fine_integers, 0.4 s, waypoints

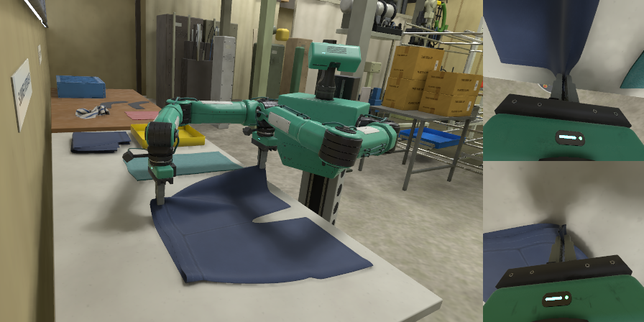R 714 -235 59, 0 -1 -100, -46 -89 1, 6. L 300 -121 103, -1 -2 -100, -46 -89 2, 7. Base. Camera 1344 446 513, -80 -51 -32, -56 83 9
71430,-23532,5878,30427,-7334,33,557,30013,-12117,10288,30350,-7350,-106,694,0,0,0

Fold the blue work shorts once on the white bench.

71872,-22716,7882,30172,-7272,-18,457,31364,-9599,14322,30167,-7313,-177,795,-7,-9,0
